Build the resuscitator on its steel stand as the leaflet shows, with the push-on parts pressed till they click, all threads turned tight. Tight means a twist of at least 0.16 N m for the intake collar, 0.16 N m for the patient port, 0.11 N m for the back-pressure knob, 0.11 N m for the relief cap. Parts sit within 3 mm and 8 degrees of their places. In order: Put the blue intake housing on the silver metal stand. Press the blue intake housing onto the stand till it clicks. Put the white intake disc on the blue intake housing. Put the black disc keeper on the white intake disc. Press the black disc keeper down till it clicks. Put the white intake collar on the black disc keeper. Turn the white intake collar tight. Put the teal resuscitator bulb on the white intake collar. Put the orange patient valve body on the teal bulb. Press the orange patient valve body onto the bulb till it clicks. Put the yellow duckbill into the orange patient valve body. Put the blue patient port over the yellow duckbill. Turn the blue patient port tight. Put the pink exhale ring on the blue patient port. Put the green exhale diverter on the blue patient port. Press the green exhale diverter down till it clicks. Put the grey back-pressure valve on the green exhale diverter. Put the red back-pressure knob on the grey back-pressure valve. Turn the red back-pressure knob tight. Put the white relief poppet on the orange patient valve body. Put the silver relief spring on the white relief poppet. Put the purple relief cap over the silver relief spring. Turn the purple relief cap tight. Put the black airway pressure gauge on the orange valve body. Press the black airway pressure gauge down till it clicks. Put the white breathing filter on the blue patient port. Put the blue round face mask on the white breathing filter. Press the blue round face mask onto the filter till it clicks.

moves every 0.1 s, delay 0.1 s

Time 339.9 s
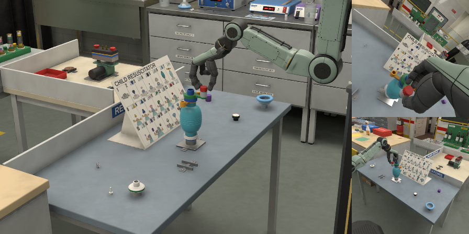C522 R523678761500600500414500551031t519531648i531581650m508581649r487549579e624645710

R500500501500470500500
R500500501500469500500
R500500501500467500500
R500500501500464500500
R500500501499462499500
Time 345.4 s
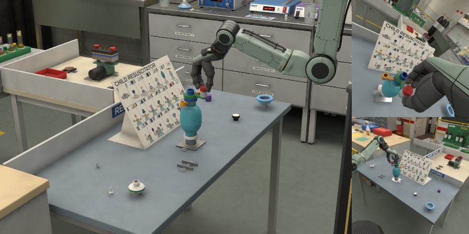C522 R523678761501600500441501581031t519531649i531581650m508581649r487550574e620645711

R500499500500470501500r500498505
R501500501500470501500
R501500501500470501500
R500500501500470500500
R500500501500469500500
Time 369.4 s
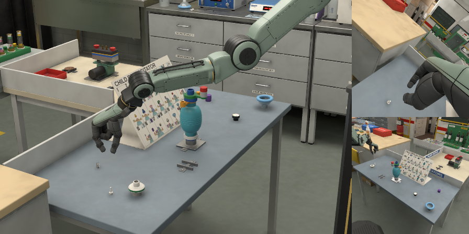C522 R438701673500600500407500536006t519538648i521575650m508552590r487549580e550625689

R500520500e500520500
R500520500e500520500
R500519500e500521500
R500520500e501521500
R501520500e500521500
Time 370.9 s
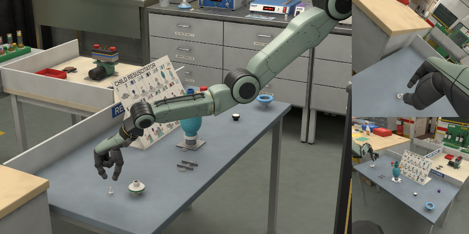C522 R438725673500600500407500536006t519538648i521575650m508552590r487549580e550653689

R500507501
R500513502
R500516501
R500515500
R500513500
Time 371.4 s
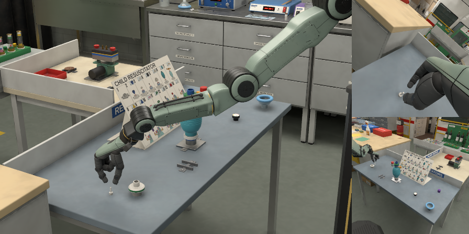C522 R438730674500600500407500536006t519538648i521575650m508552590r487549580e549651689

R501511500
R500507500
R500504500
R500502501
hold
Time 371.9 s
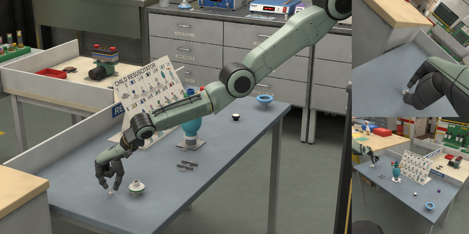C522 R438735674500600500407500536006t519538648i521575650m508552590r487549580e546647688

R500500500
Rt500501500i500499500
Rt500504500i500496500
hold
Rt500504500i500496500
Rt500504500i500496500
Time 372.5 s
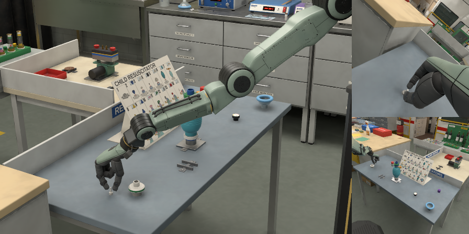C522 R438736674500600500407500536001t519541648i521571650m508552589r487549580e546647688

Ri500496500
Rt500504500i500496500
Rt500504500i500496500
Rt500504500i501495500
Rt500501499i500498499
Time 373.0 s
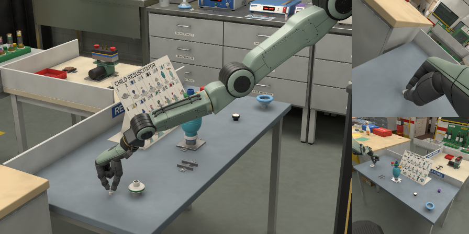C522 R438736674500600500407500536000t519546649i522567651m508552589r487549580e546647688

Rt501503498i501496498m500500497r500500497
Rm500499496r500500496
Rt501506499i501495499
Rm500500496r500500496
hold
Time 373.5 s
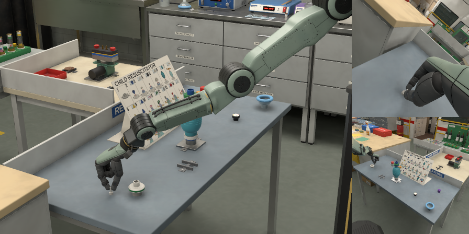C522 R438736674500600500407500536000t520546648i522566650m508551586r487549576e546647688

Rt500505499m500500497r500500497
Ri501494498m500501497r500501498
R500499500r500501498
R500494500m500501498
R501488502
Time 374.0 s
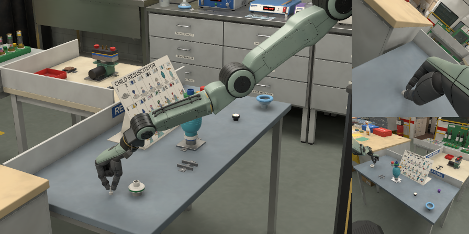C522 R438735674500600500407500536000t519546649i522565650m508553581r487550572e546647688

R505485507
R509484511
R512484515
R515484519
R517484521501500500500
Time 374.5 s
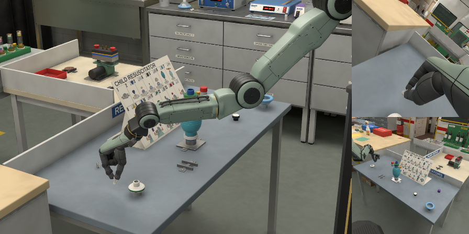C522 R442727679500600500407500536000t519546649i522565650m508553580r487550572e555658692

R519482525
R521480528500500501500
R524478531
R527477534
R528476536501500500500
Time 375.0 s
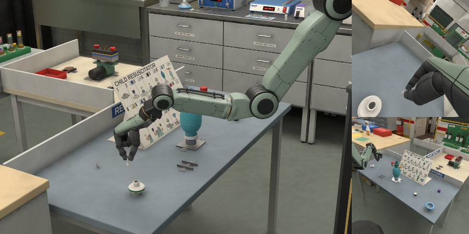C522 R454715694498600500407498536000t519546649i522565650m508553580r487550572e568671700

R528476537501500501500
R528476538
R528476538501500500500t501506498r500500499
R528476538501500500500
R529477538500500500500
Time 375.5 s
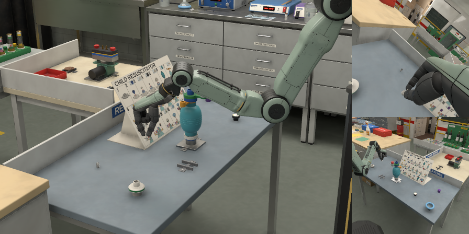C522 R470702714495600501407495536000t519546649i522565650m508553580r487550571e581679708

R529477538500500500500
R528477538501500501500
R528477538
R528477538
R529479539500501500500
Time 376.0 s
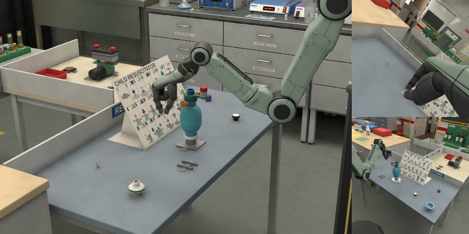C522 R486689735493600501407493535000t519547648i522566650m508553580r487550571e589683715

R529480539
R527481537501500500500
R523485533
R518494525
R510505514
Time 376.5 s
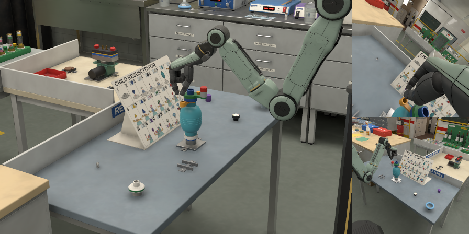C522 R500679754491600502407491535000t519547648i522566650m508553580r487550571e593683722

R503511505
hold
R500502500
hold
hold
R500500500501500499500
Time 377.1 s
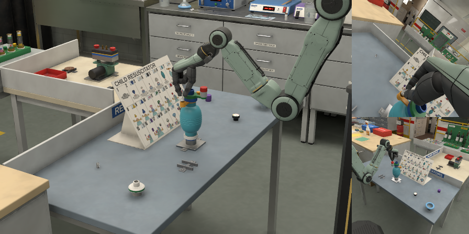C522 R502682756492600502407492536000t519547648i522566650m508553580r487550571e596684723

R500501500502500498500
R499503500t502505499
R500504500
R501504500
R500504500
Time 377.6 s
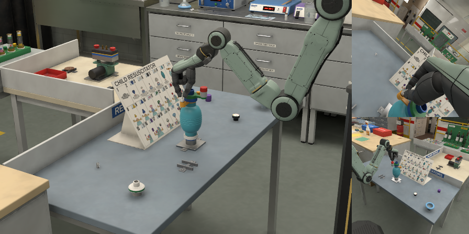C522 R502683756494600504407493535000t520546649i522565650m508553580r487550571e595684722

hold
hold
hold
R500503501
R501507501
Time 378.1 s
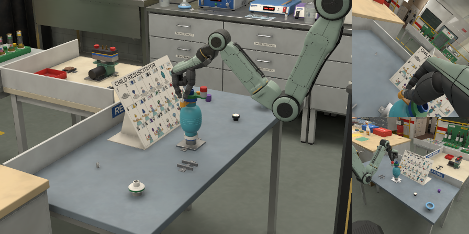C522 R502684756494600504407493535000t520546649i522565650m508553580r487550571e596684722

hold
hold
hold
hold
Rt500503499i500498499
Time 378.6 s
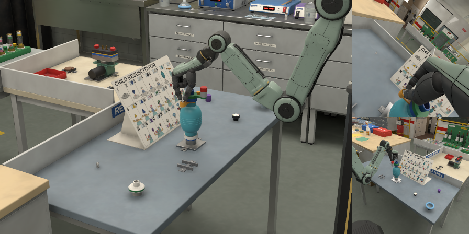C522 R502686757494600504407493535000t520546649i522565650m508553580r487550571e597685722

Rt500501500i500499500
Rt500499500i500501500
hold
Rt500499500i500501500
Rt500498500i500501500
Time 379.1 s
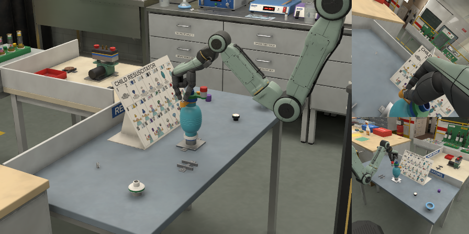C522 R502686757494600504407493535000t520545649i522567650m508553580r487550571e597685722

Rt500494500i499505500m500500501
Rt500494500i499506500m500500503r500499504
Rr500499506
Rm500500503r500499507
Rm500500503r500500505
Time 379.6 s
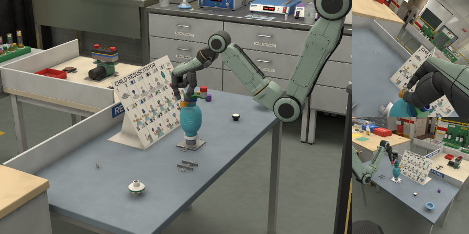C522 R502686757494600504407493535004t520539649i521572651m508553583r487549574e597685722

hold
Rm500500503
Rm500500503r500500501
hold
Rm500500502
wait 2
R500494500m500500501
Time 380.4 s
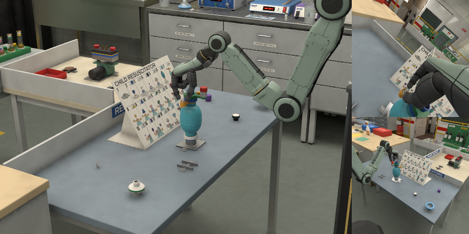C522 R502686757494600504407493535005t520539649i521573651m508553589r487549580e597685722

R500488500
R500486500
R499487500
R500492500
R500497500
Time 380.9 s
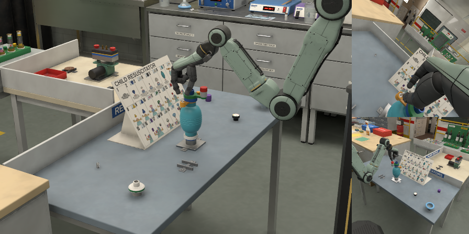C522 R502680757494600504407493535005t520539649i521573651m508553590r487549580e594684723

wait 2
Ri500501500
Rt499494501i500508501m499500505
Rt499479503i501524503m499503524
Rt499462501i504539501m498527549
Rt500456498i507541498m500563553
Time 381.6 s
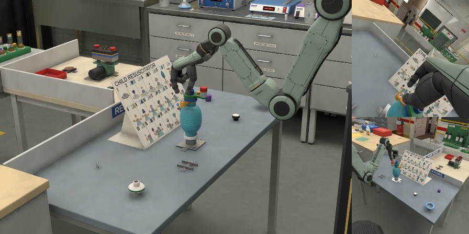C522 R502680757494600504407493535016t519532650i521582652m508552597r487549580e593683723

Rt501467496i507529496m500563535
Ri506515496m502547511
Rm502521500
Ri502502499
hold
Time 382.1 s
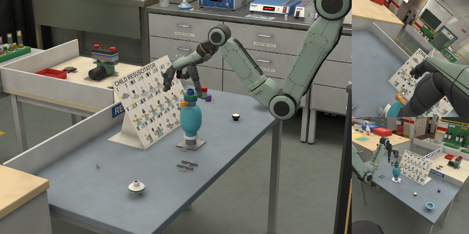C522 R502680757494600504407493535115t520488648i530622650m508622650r487549580e593683723

Rm500501500
R501500499 B501500500
R503500497 B503500500
R504500495 B506500500
R505501494 B509500500
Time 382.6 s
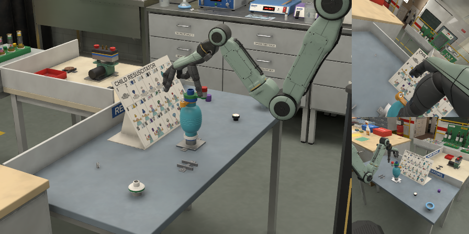C522 R502680756494600504407493535115t520487648i530620651m508626650r487549580e594684723

R507501493 B510500500
R508500492 B512500500
R509499490 B513500500
R509500489 B514500500
R510501490 B515500500
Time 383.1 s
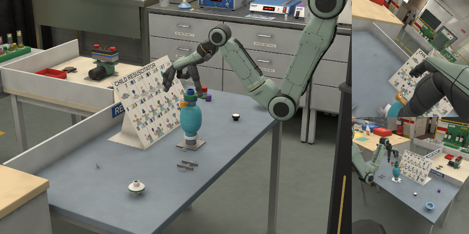C522 R502680756494600504407493535115t520487648i530620651m508626650r487549580e593685725

R510500490 B516500500
R510500489 B515500500
R509500490 B514500500
R509500490 B513500500
R508500491 B512500500
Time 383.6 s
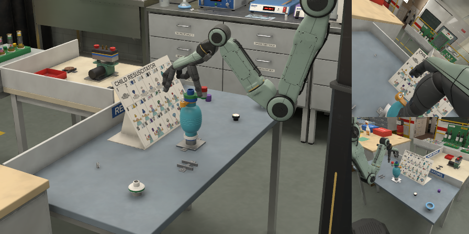C522 R502680756494600504407493536115t520487648i530620651m508626650r487549580e592687728

R507500493 B510500500
R505500495 B508500500
R504500496 B506500500
R503500497
hold
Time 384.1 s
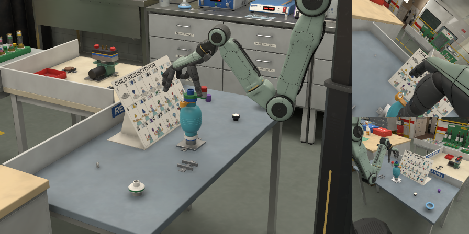C522 R502680757494600504407493535115t520487648i530620651m508626650r487549580e592687730

hold
hold
hold
R494494498t500505501i500503499m500499500
R486490494t500508501i500499499m500495500
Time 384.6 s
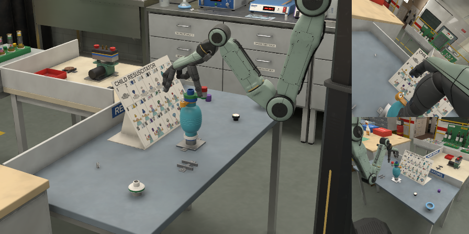C522 R502680756494600504407493536115t520487648i530620651m508626650r487549580e592687730

R474496489t500511501i500496499m500492500
R464506485500500499500t500511500i501493499m500490500
R459514483t500511500m500489500
R457519482499500500500t500511500i500494499m500489500
R458522482499500500500t500511500i500493500m500489500
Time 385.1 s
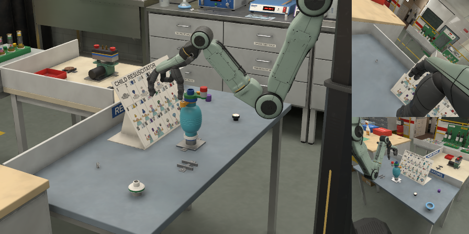C522 R484682749496600504407495536089t520504649i531612650m508613650r487549580e581684730

R458523482499500500500t500511500i500490500m500489500
R458524482t500511500i500489500m500489500
R459525483499500500500t500510500i500489500m500488500
R460526483t500509500i500489500m500488500
R460526483499500500500t500508500i500489500m500489500
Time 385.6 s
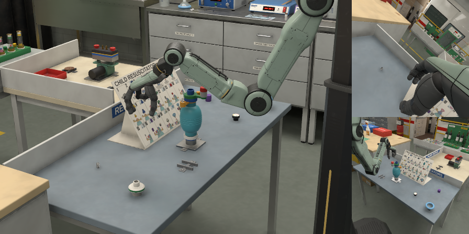C522 R461695739498600502407497536057t520520649i531597650m508595650r487549580e569680727

R460527483t500508500i500489500m500489500
R460527484t500509500i500489500m500489500
R461527484499500500500t500509500i500494500m500495500
R463527485t500503500i500494500m500495500
R466525486t500504500i500495500m500497500
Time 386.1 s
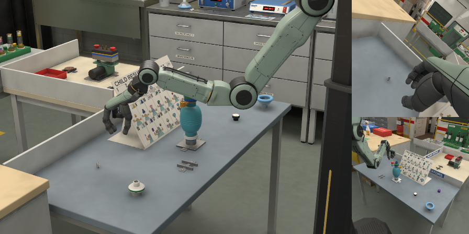C522 R440710730500600500407500536030t520532649i531582650m508581650r487549580e555672724

R470524488t500502499i500497499r500500499
R473522489500500501500t500502500i500498500r499500500
R476521490
R480519492499500501500r500500501
R487519495
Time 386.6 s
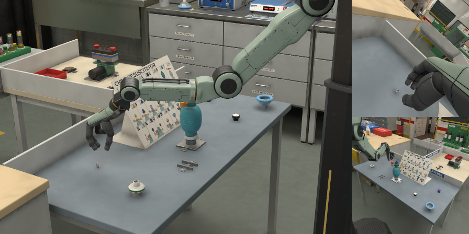C522 R424723724501600500407501536024t520534649i531578650m508578650r486549580e541660721

R493517498
R498510500
hold
hold
R500501500
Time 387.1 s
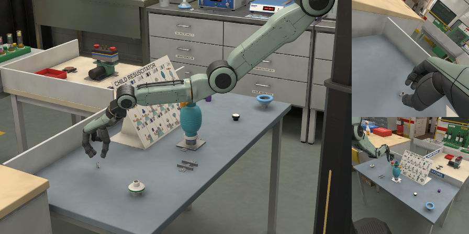C522 R422728723500600500407500536024t520534649i531578650m508578650r487549580e536655720

R499507500
R499512501
R499515501
R499515500
R500513500
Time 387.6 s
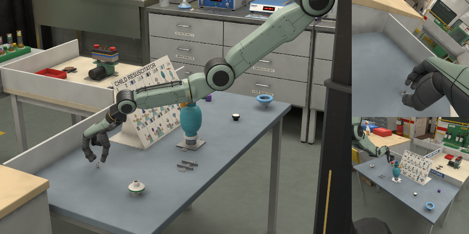C522 R421734723500600499407500536024t520534649i531578650m508578650r487549580e534653720

R500510500
R500507500
R501505500
hold
hold
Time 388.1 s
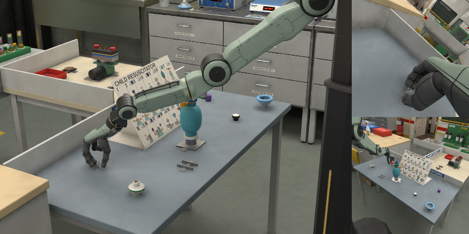C522 R421739723500600500407500536024t520534649i531578650m508578650r487549580e531649720

Rt500502500i500497500m500499500
Rt500506500i500494500m500495500
Ri500494500
Rt500505500i500493500m500495500
Rt500505500i500493500m500495500
Rt499505500i500493500m500495500
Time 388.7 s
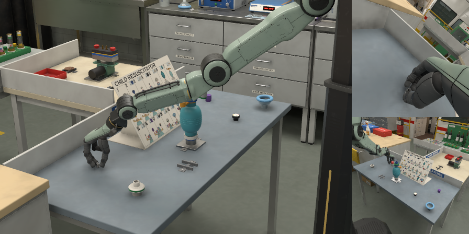C522 R421739723500600500407500536013t520540649i531571650m508573650r487549580e531649720

Rt499505500i500493499m500495500
Rt500505500i500495499m500495500
Rm500495500
Rt500504498m500499499r500500499
Rt500507497i499498499m500498498r500500496
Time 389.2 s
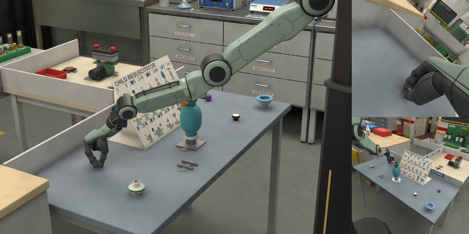C522 R421738723500600500407500536001t520545650i531563650m508567651r487549580e531649720

hold
Rt500507498i499497499m500496498r500500496
Rr500500497
Rr500500497
Rm499495498r500500497
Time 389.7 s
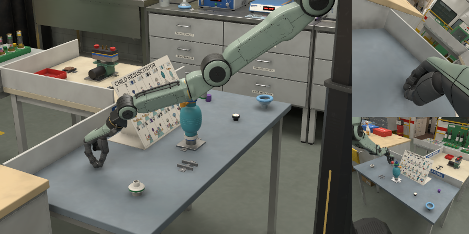C522 R421739723500600500407500536000t520547648i531562650m508568650r487549575e531649720

Rr500501497
R500499500
R500493501r500501497
R501487501
R506485503
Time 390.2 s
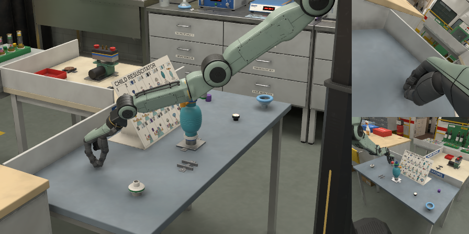C522 R421737723500600500407500536000t520547648i531562650m508567650r487550571e532650720

R511485504
R515484506
R518483508
R521482509
R524481509
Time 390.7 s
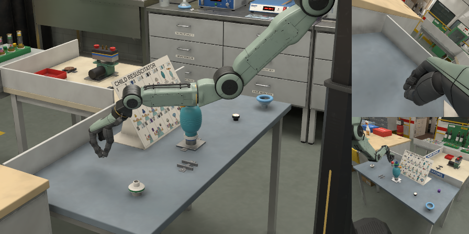C522 R427728725499600500407500536000t520547648i531562650m508567650r487550569e543663722

R527479510
R529478511
R533476514
R536473516
R538472516
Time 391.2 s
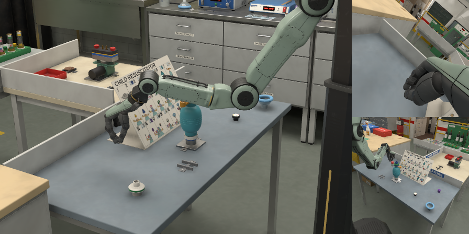C522 R443716731499600500407499536000t520547648i531562650m508567650r487550569e558674724

R540472516
R541472516t499505499r500501500
R540471517
R540472517
R540472517
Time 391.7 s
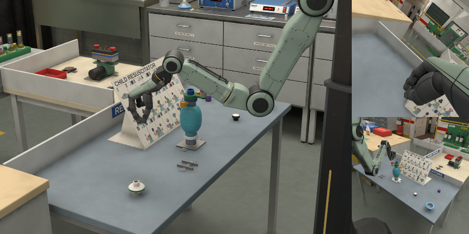C522 R465700740499600500407499536000t519546649i531562650m508567650r487551569e572681727

R541472517
R541473518
R541474517
R540475517
R537479515
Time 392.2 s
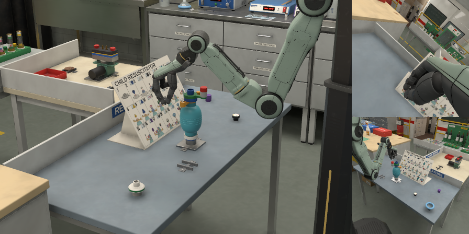C522 R488685749499600500407499536000t519546649i531561649m508567650r487551569e581685730

R532485514
R520497509
R508509505
R502510502
R500504500501500499500
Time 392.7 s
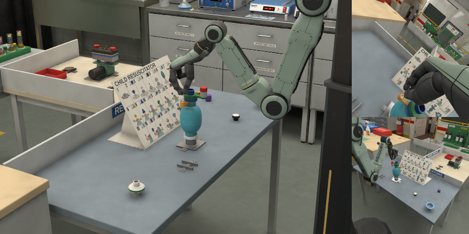C522 R502680755499600499407499536000t519546649i531561649m508567650r487551569e587686732

Rt499506498i500499500
hold
hold
R500501501
hold
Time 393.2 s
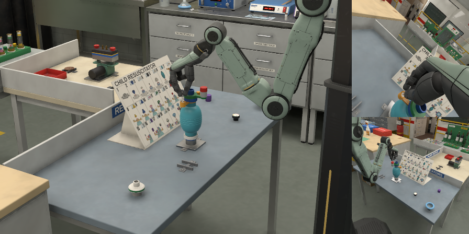C522 R502681755500600500407500536000t519547649i531562650m508567650r487551569e588686731

R501502500
R501504500
R500504500
R500504500
hold
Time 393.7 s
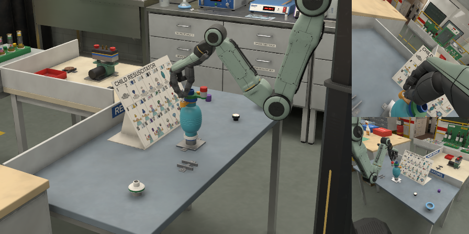C522 R502683755500600500407500536000t519547649i531562650m508567650r487551569e589687731

R500501500
hold
hold
R500505500
R500509500
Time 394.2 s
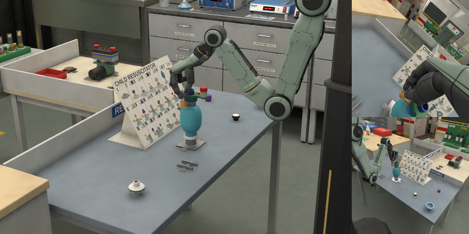C522 R502684755500600500407500536000t519547649i531562650m508567650r487551569e590687731

R500508500
R501505500
R500503500
hold
hold
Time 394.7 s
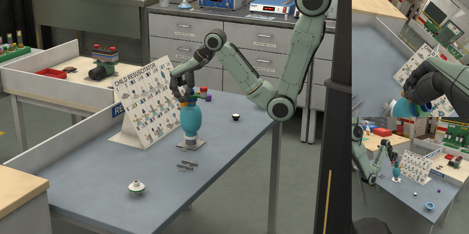C522 R502687755500600500407500536000t519547649i531562650m508567650r487551569e592688730

hold
hold
Rt499503499i500499500m500497499
Rt500501500i500499500m500499500
Rt500499500i500501500m500501500
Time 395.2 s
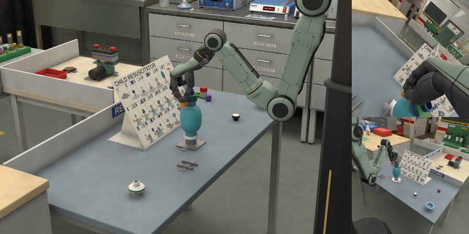C522 R502687755500600500407500536000t519547649i531562650m508567650r487551569e592688730

hold
Rt500499500i500502500m500501500
Rt500499500i500502500m500501500
Rt500495500i500506500m500505500
Rt500492500i501515500m500510499r500499504
